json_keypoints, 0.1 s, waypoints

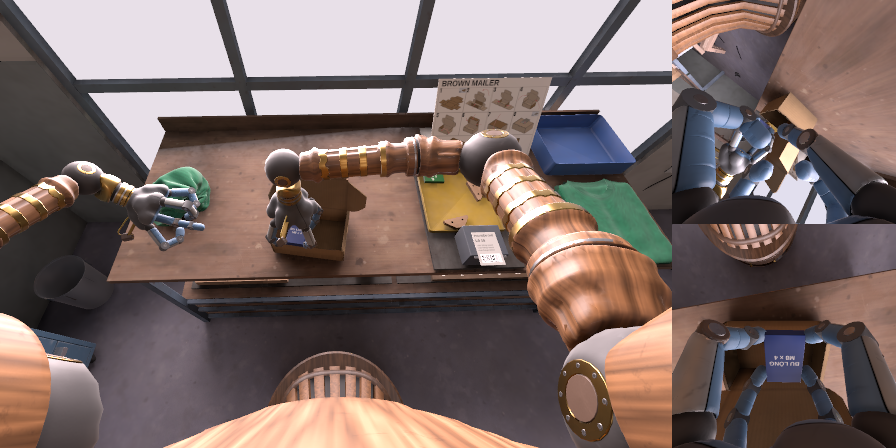R 540 102 145, 0 1 -100, 82 58 0, 73, tips 0 -47 178, 48 2 177, 3 46 177, -45 -3 177. L 554 387 173, -12 -76 -64, 11 63 -77, 15, tips 0 0 178, 34 0 132, 0 -34 132, -34 0 132. Base. Head -2 59. Camera 105 2 909, 52 -2 -86, -3 -100 0
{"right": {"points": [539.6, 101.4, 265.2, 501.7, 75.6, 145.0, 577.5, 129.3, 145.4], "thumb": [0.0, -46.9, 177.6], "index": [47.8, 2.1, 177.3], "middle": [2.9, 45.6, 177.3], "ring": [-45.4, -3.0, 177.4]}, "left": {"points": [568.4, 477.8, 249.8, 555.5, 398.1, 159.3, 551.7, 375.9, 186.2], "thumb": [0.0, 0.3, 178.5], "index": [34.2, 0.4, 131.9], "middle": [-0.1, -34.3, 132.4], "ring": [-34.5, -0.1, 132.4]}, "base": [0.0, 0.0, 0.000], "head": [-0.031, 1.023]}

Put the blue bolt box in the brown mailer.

{"right": {"points": [571.1, 106.8, 242.5, 539.2, 85.0, 122.4, 602.8, 129.4, 122.5], "thumb": [0.0, -35.8, 173.8], "index": [31.8, -10.8, 171.3], "middle": [-10.9, 31.5, 172.2], "ring": [-31.3, 11.0, 172.3]}, "left": {"points": [568.4, 476.8, 250.7, 555.6, 398.1, 159.3, 551.8, 375.7, 185.8], "index": [34.3, 0.3, 131.8], "middle": [-0.1, -34.4, 132.6], "ring": [-34.6, -0.1, 132.3]}, "base": [0.0, -0.2, -0.001]}
